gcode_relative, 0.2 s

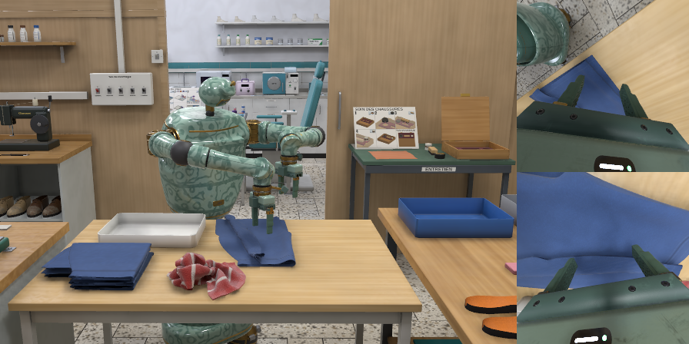R 612 -121 867, 3 -3 -100, 98 -20 3, 100. L 504 101 931, -1 -2 -100, 100 8 -1, 65. Base. Camera 2015 -1264 1490, -76 61 -23, 63 78 -1

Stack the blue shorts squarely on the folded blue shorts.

T1 G91 G1 X-7.9 Y11.4 Z-6.7 A0.6 B0.4 C-5.0 S100.1
T2 G91 G1 X16.1 Y18.3 Z0.0 A0.0 B-0.2 C-4.1 S64.7
